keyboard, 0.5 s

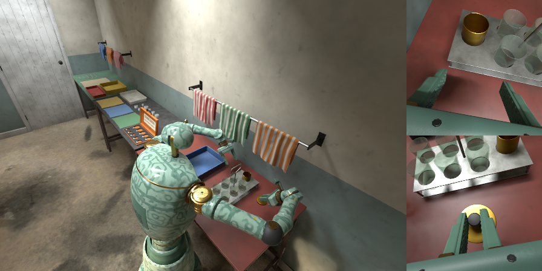R 370 954 805, -45 71 54, 77 1 63, 19. L 222 968 1147, 43 72 -55, -78 -1 -63, 80. Base. Camera 1084, 1 55 84, 100 -2 0

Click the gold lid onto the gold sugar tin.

R> d25 r14 w95 x6
